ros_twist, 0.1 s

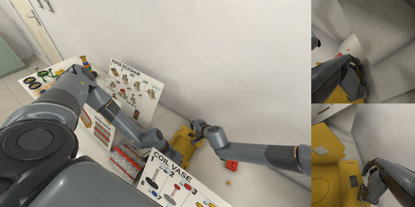R 555 18 31, 11 -1 -99, 79 60 9, 11, tips 17 28 107, 26 68 110, 6 44 75, -13 40 67. L 341 64 0, 8 -1 -100, -1 100 -2, 9, tips 18 -29 107, 26 -64 109, 6 -44 75, -13 -40 67. Base. Head 29 49. Camera 119 37 706, 58 32 -75, 48 -88 0

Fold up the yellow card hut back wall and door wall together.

right_twist: {linear: {x: -0.010, y: 0.005, z: 0.019}, angular: {x: 0.00, y: 0.00, z: 0.00}}
right_gripper: {position: 0.008}
right_thumb: {thumb_x: 0.000, thumb_y: 0.000, thumb_z: 0.000}
right_index: {index_x: 0.000, index_y: -0.009, index_z: 0.000}
right_middle: {middle_x: 0.000, middle_y: 0.000, middle_z: 0.000}
right_ring: {ring_x: 0.000, ring_y: 0.000, ring_z: 0.000}
left_twist: {linear: {x: -0.008, y: 0.003, z: -0.002}, angular: {x: 0.00, y: 0.00, z: 0.00}}
left_gripper: {position: 0.009}
left_thumb: {thumb_x: 0.000, thumb_y: 0.000, thumb_z: 0.000}
left_index: {index_x: 0.000, index_y: 0.000, index_z: 0.000}
left_middle: {middle_x: 0.000, middle_y: 0.000, middle_z: 0.000}
left_ring: {ring_x: 0.000, ring_y: 0.000, ring_z: 0.000}
cmd_vel: {linear: {x: 0.000, y: 0.000}, angular: {z: 0.00}}
head: {pan: 0.00, tilt: 0.00}
